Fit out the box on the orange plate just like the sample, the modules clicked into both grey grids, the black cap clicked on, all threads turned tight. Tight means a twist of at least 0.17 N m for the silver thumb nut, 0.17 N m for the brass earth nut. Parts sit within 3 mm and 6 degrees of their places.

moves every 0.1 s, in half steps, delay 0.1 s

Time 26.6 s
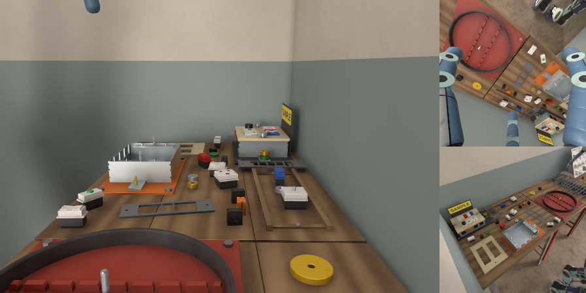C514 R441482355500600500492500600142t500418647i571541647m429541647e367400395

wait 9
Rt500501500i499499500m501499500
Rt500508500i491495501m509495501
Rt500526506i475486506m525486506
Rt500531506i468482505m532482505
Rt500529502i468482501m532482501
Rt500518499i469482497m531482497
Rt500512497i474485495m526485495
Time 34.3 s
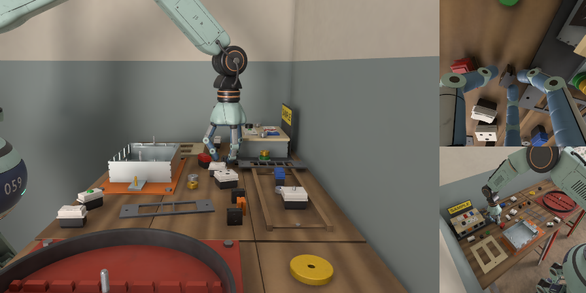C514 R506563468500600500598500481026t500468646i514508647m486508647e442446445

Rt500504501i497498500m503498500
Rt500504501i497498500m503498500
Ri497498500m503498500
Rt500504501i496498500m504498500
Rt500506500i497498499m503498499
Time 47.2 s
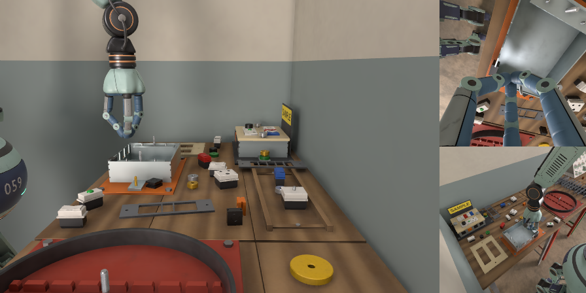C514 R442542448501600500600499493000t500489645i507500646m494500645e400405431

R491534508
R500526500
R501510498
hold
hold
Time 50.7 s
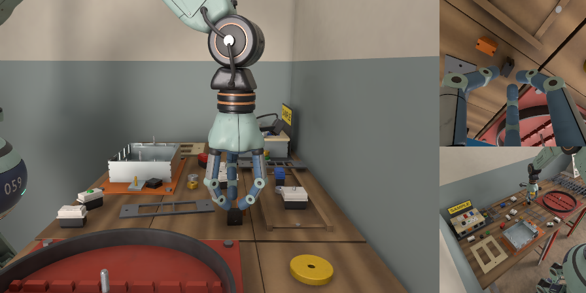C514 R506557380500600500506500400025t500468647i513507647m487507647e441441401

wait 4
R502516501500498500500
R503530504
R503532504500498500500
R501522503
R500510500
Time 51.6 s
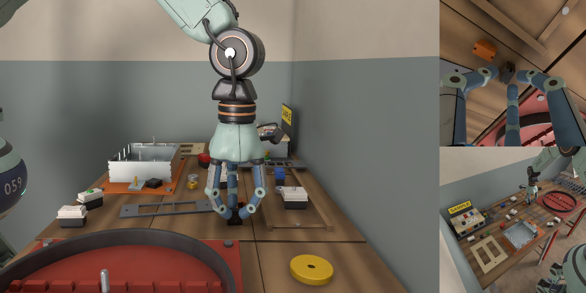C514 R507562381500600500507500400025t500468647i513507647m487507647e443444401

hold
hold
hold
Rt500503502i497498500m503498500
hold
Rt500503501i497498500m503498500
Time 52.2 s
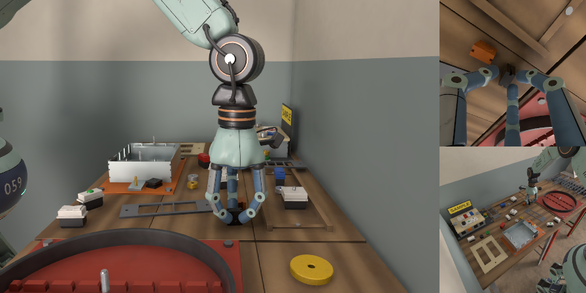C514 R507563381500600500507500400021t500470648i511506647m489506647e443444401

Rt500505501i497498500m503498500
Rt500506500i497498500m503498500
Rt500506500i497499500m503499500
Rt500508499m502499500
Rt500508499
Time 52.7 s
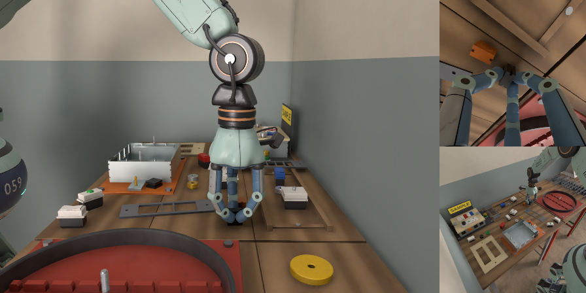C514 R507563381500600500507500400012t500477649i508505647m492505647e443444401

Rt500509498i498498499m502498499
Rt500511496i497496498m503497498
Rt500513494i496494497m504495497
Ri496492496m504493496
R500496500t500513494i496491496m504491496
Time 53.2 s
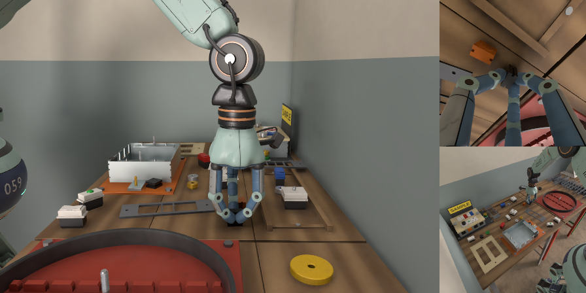C514 R507563381500600500507500400010t500481648i507506647m493506647e443444401

R498474503500494500500
R492448509500484500500
R474434526500472500500
R454436545500464500500
R441446561502458501500
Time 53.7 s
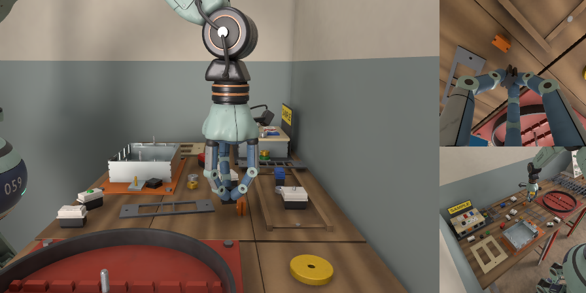C514 R501550386501600500526499403009t500481648i507506647m493506647e436433405

R431462569502456501500
R426474573502456501500
R426480575499456502500
R426484575499456502500
R427488576502456501500
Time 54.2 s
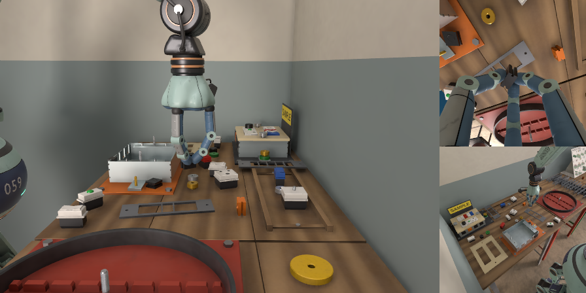C514 R482543406501600499562499422009t500481648i507506647m493506647e422418415

R427492576502456501500
R426496575501456503500
R426498575501456503500
R426498575502456501500
R426498575502458501500
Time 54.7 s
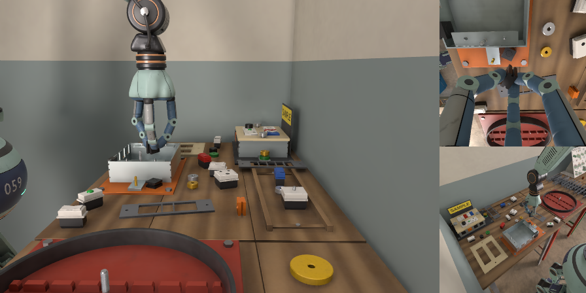C514 R462542427501600500589499454009t500481648i507506647m493506647e410409423

R426500575502458501500
R426500573502456501500
R430500571502458501500
R440502562501464503500
R451510550501472503500
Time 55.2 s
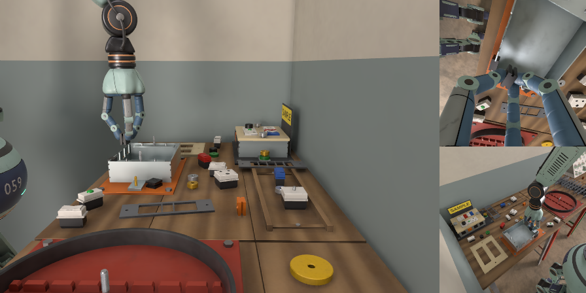C514 R443542446501600500600499491009t500481648i507506647m493506647e400405430

R473524528502484501500
R492536509
R499528502
hold
R500500500
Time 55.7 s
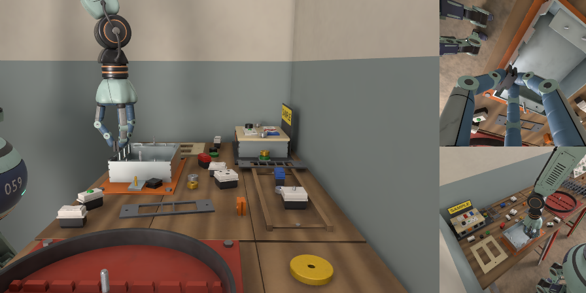C514 R439548450500600500600500498009t500481648i507506647m493506647e404407433

hold
hold
R500502500
R498504499
R498510499
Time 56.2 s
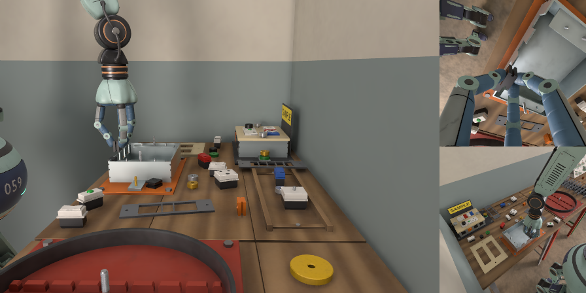C514 R439548450500600501600500498009t500481648i507506647m493506647e404407433

R500514500
R502520501
R500524500
R500526500
R499524502
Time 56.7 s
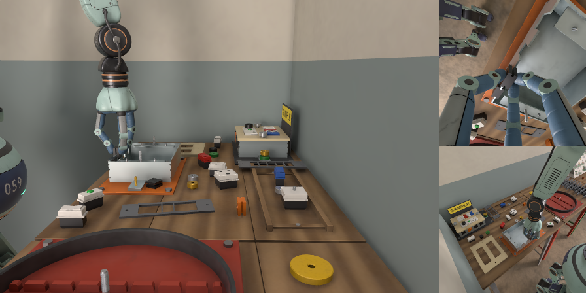C514 R439554450500600501600500498009t500481648i507506647m493506647e410410435

R499514502
hold
hold
Rt500496499i503502500m497502500
hold
Rt500496499
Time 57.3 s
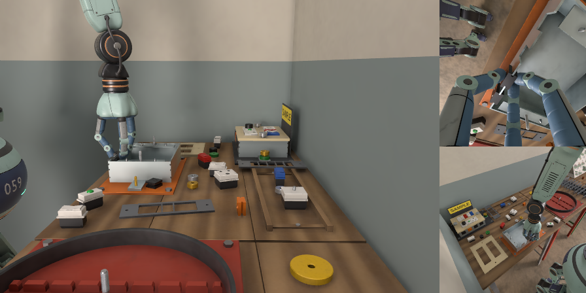C514 R439555450500600501600500498014t500478647i508507647m491507647e411412436

Rt500496499i504501500m496501500
Rt500495500i504501500m496500500
Rt500493500i503501500m496501500
Rt500492500i501500500m499500500
Rt500492500
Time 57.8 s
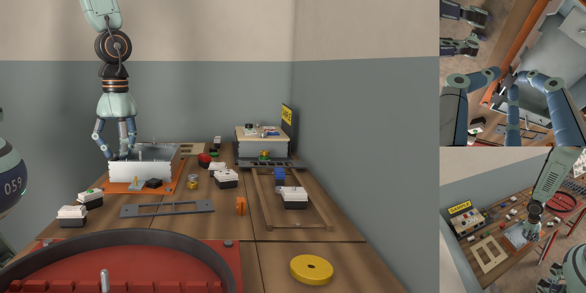C514 R439555450500600501600500498025t500470647i513509647m487509647e411412436

Rt500496500
hold
hold
R505470496500498500500
R516442488
R541442468t500501500
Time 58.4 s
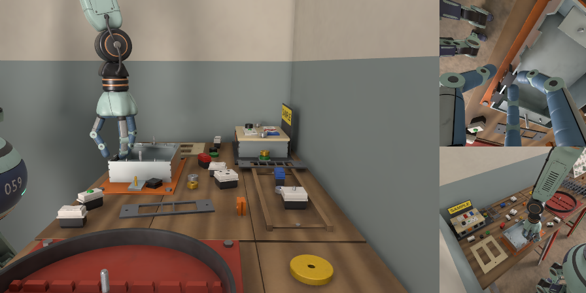C514 R440551449500600501600500499027t500465647i512509647m487508647e406408433

R565460450499498502500t500502500i501499500
R582476440
R586486436500498500500m499499500
R585494435498498499500
R586498434498498499500
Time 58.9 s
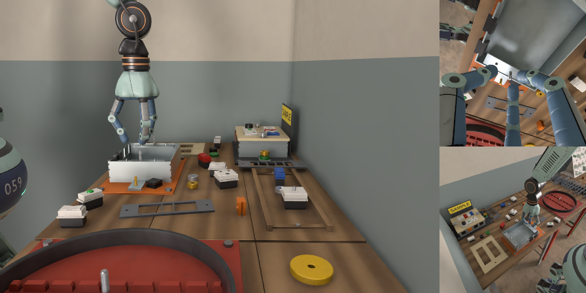C514 R459542435499600501600501500026t500467647i513508647m487508647e410410426

R587500435498498499500
R586500436498496499500
R585502435
R585502435
R586502436499498497500
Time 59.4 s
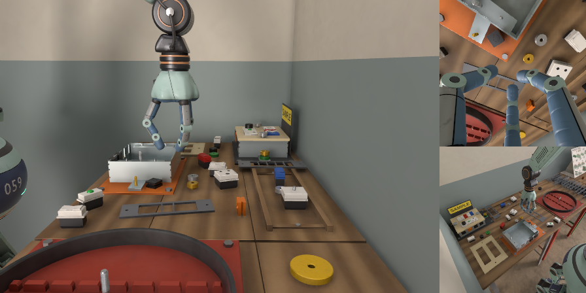C514 R482542417499600501600501503026t500467647i513508647m486507647e423418419

R586504436
R585512435498498499500
R584520437498498499500
R575532444
R563542453498498499500
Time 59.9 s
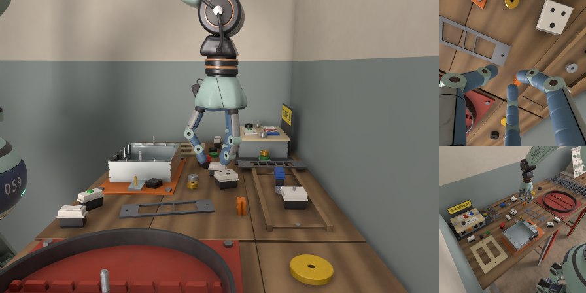C514 R505545400499600500600501505026t500467647i513508647m486507647e437434410

R540552470
R520554486499498497500
R506534497
R500512500
hold
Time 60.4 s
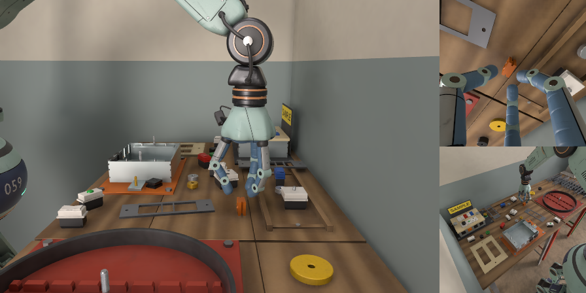C514 R513556394500600500600500506026t500467647i513508647m486507647e444443408

hold
R500514504500502500500
R499530506
R500530504
R500520500
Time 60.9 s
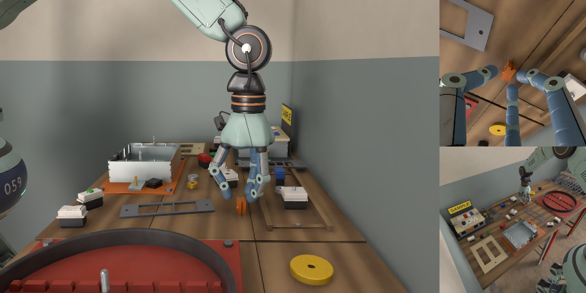C514 R512561395500600500600500505026t500467647i513508647m486507647e445445408

R500512500
hold
hold
hold
Rt500503501i497498500m503499500
hold
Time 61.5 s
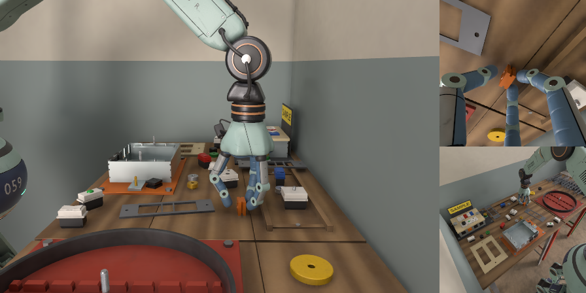C514 R512563395500600500600500505025t500468647i513507647m487507647e445446408

Rt500503501i497498500m503498500
Rt500504501i497498500m503498500
Rt500504501i497498500m503498500
Rt500505501i497498500m503498500
Rt500507500
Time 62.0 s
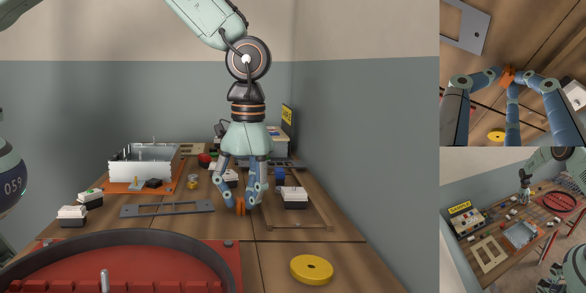C514 R512563395500600500600500505014t500474649i508504647m491505647e445446408

Rt500508499m502499500
Rt500509498
Rt500511496i498499499m502498499
Rt500512495i497498498m503497498
Rt500513494i497496497m503495497
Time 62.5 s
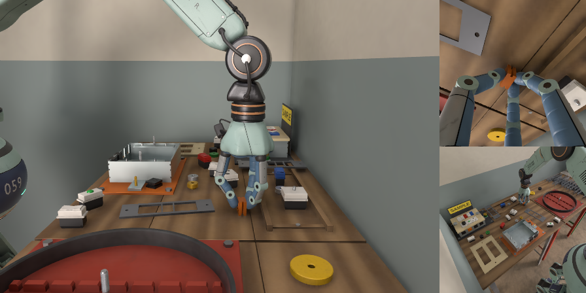C514 R512563395500600500600500505010t500481648i507507647m492507648e445446408

R500496500t500513494i498494497m503493497
R496474503i497492497m504491497
R491452508500502500500m504491496
R469442526
R448446547
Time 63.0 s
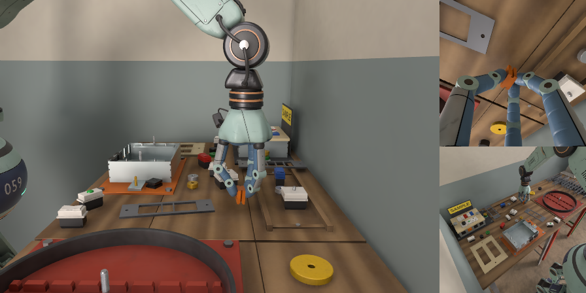C514 R509554397500600500600500505009t500481648i507506647m493506647e441439410

R433458561502502501500
R426470566
R424480565500502500500
R422484569499502502500
R423488571501502503500
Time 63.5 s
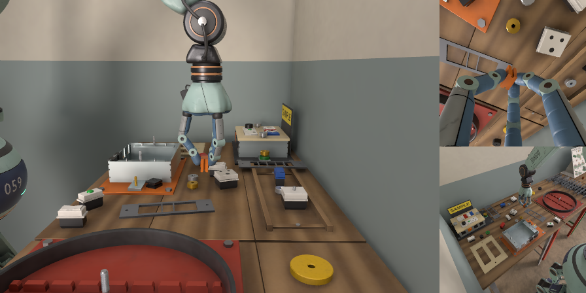C514 R490546415501600500600499503009t500481648i507506647m493506647e428422418

R424492570502502501500
R422494569502502501500
R422496569
R425498568501502503500
R424498570
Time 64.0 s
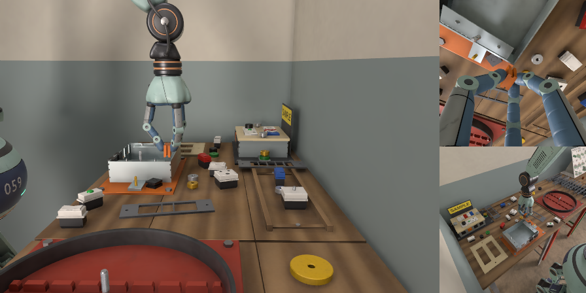C514 R469545434500600500600500501009t500481648i507506647m493506647e416414426

R425498568502502501500
R422500569
R423500567502502501500
R427500564500502500500
R434500559
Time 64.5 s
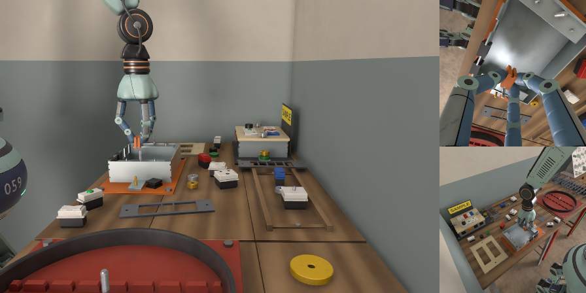C514 R448545452501600500600499499009t500481648i507506647m493506647e406408433

R444502551502502501500
R462510534
R478516519
R491512508
hold
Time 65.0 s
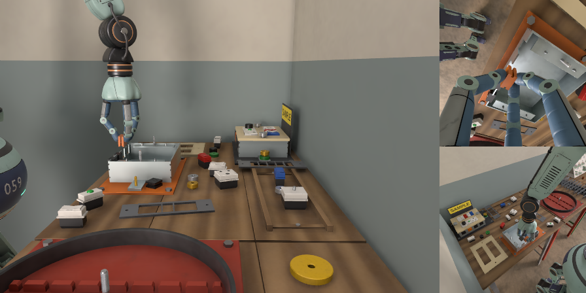C514 R439547460500600500600500498009t500481648i507506647m493506647e404408437

hold
hold
R502506501
R501510503499502502500
R501512503
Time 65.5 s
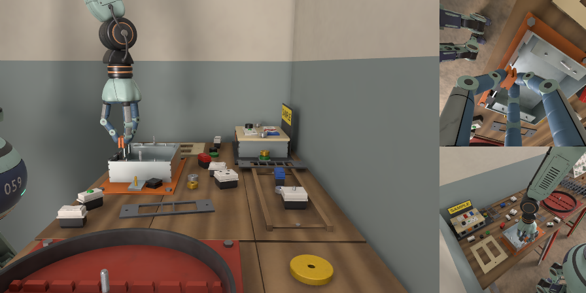C514 R439548461500600500600500498009t500481648i507506647m493506647e406409438

R500514500
R498520499
R500524500
R500526500
R500524500
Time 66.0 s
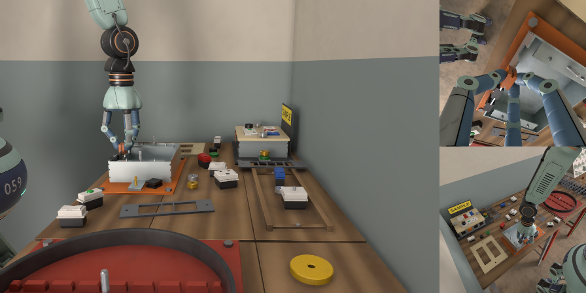C514 R439554461499600500600501497009t500481648i507506647m493506647e410412440

R500514500
hold
hold
Rt500496499i503502500m497502500
hold
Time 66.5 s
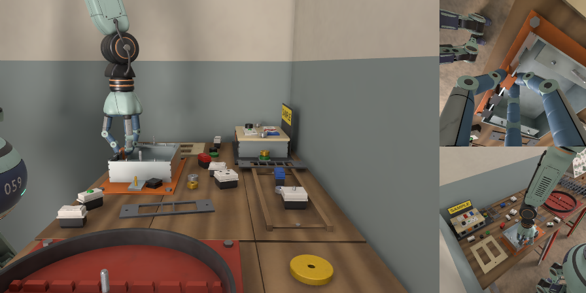C514 R439556461499600500600501497011t500480648i508507647m492507647e412413441

Rt500496499
Rt500496499i503501500m497501500
Rt500495499i504501500m496501500
Rt500494500i503500500m497500500
Rt500493500
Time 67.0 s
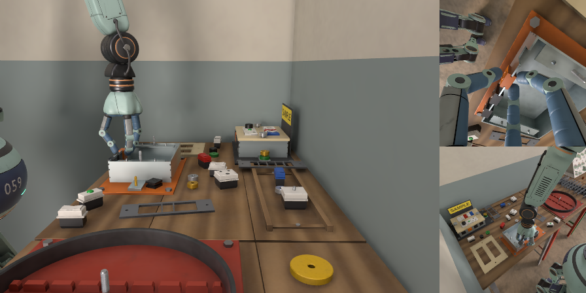C514 R439556461499600500600501497022t500473646i512508647m488508647e412413441

hold
hold
R500470500
R503442495501502498500
R517440473503510499500
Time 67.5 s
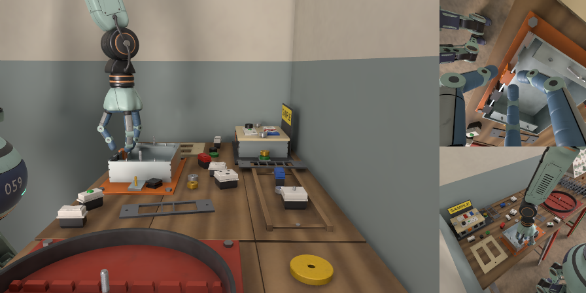C514 R439549460500600501600500497026t500468646i513508647m487508647e406409438

R538456448504518500500
R555474430504522500500
R559488421504522500500
R560496419503522499500
R560502419503524499500
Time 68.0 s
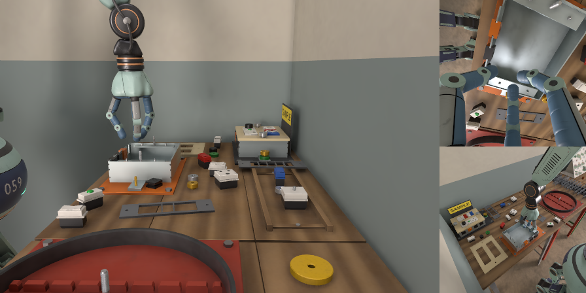C514 R453543442501600505598501478026t500468646i513508647m487508647e406408428

R560510419504524497500
R558518422504524497500
R550534432502522497500
R539548446502520497500
R523554467501516498500
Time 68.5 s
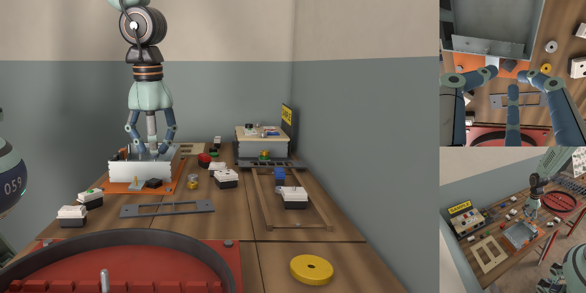C514 R467550423504600509591501458026t500468646i513508647m487508647e418414420

R511552485501510498500
R502532497
hold
hold
R500500500500502500500
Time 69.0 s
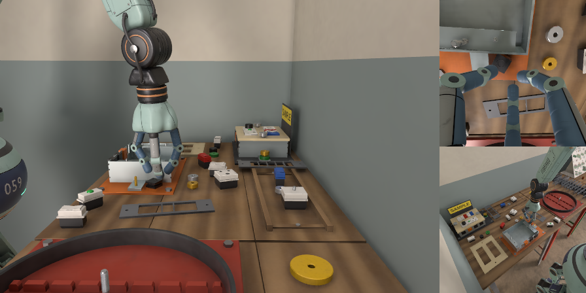C514 R468557421505599509589500454026t500468646i513508647m487508647e423419418

hold
hold
Rt500487500i496497500m504497500
Rt500486501
Ri496497500
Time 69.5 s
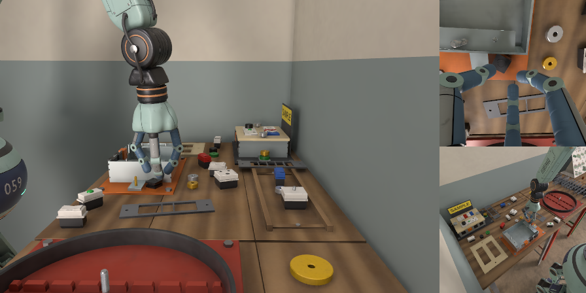C514 R469557421505599509588500453029t500458647i511506647m489506647e424419418

Rt500495500
hold
hold
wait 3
R501512507
R501524510
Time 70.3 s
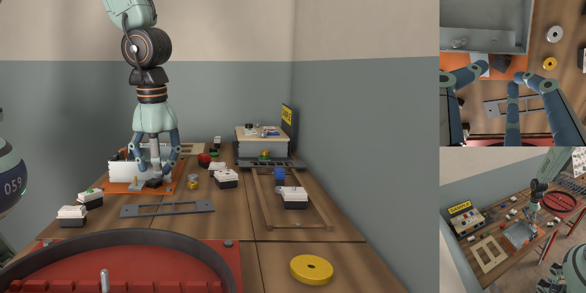C514 R468558422505599509588500453029t500453647i508505647m491505647e424419419

R502528508
R502524505
R501516503
R502510501
R504506497
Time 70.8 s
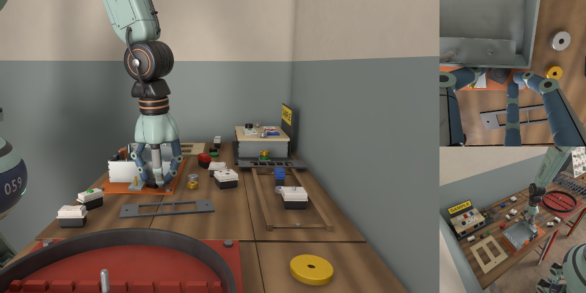C514 R469563423505599509588500453029t500453647i508505647m491505647e428423419

R507504495
R510506494t500502500
R509508496t500504500
R506510497t500508500
R506510497t500510500m501500500
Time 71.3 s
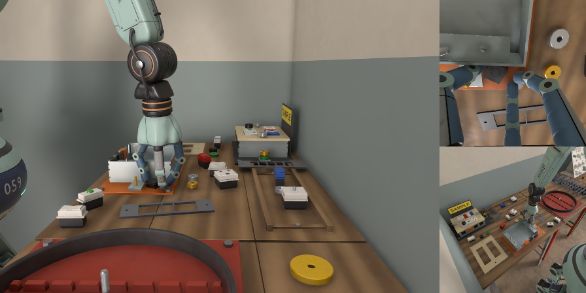C514 R470564422503599510588502453031t500449647i508505647m491504646e429424419

Rt500507500m501501500
Rm500502501
Rm500504501
R503510499m499505502
Rm498506502
R499504502
R493498505
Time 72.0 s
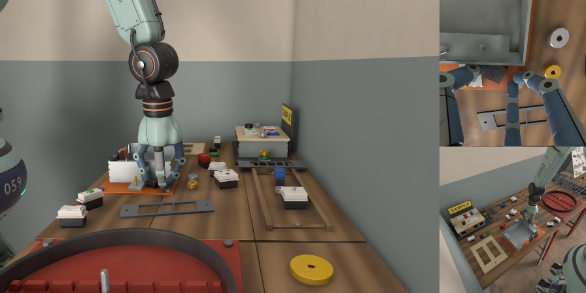C514 R470564422503599510588502453029t500451647i508505647m492504646e429424418

R494498503m499500500
Rm499497500
Rm500497499
hold
R500500500t500506500
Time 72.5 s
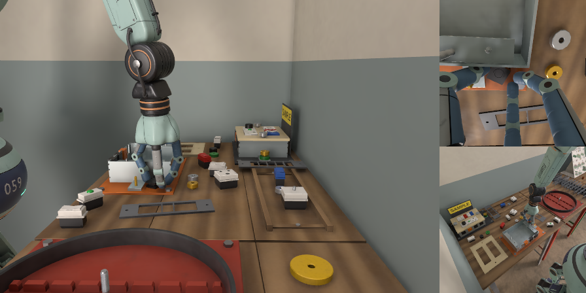C514 R469563423504599510588501453027t500456647i508505647m491505647e428423419

Rt500508500
Rt500508500
Rt500502500
Rt500498500
hold
hold
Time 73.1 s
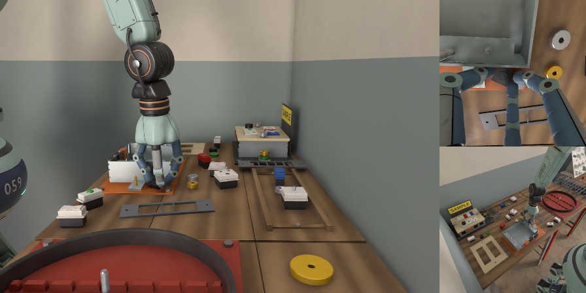C514 R469563423505599509588500453023t500461647i509505647m491505646e428423419

Rt500499500
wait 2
R500506500
R503510499
R503508499
hold
Rm500501501
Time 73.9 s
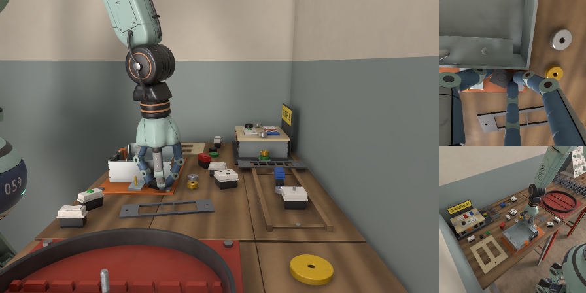C514 R470565422505599509588500453023t500461647i509505647m492504646e429424419

Rm500502501
Rt500506500i498499499
Rm503499500
Rt500506500i499499500
Rt500506500i499499500m503499500
Rt500506500i498498500m503498500
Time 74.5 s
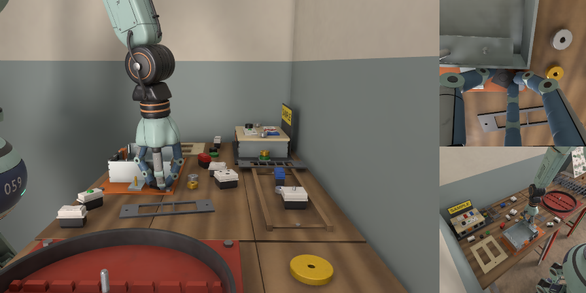C514 R469564422505599509588500453019t500465647i508505647m494504647e429424419

Rt500507500i496498499m502498500
Rt500509498i495497498m501497499
Rt500511497i495496497
Rt500511497m501498499
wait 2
R504486497500498500500
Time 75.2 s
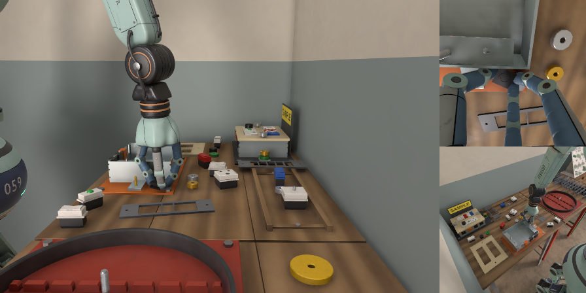C514 R469564423505599509588500453017t500468648i507505647m494505647e429424419

R508472491500496500500
R529476466500490500500t500505499i500498499
R550492441500482500500t500508498i501496499
R565500426500476500500t500510497i502494499
R569500419500474500500t500511497i501494498
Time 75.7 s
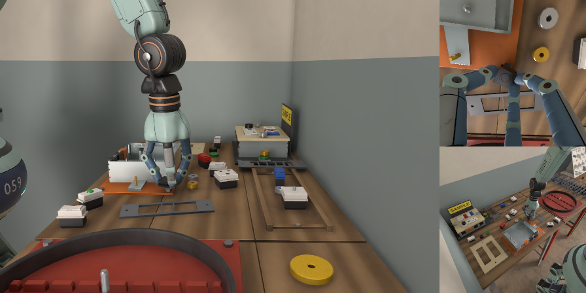C514 R479560411503599510594500465018t500469648i508506648m493507648e430425413

R570500416500474500500t500512497i499493498
R569502417498474499500i497492497m501496499
R569502419498474499500
R565502422499476497500
R557502431501480498500
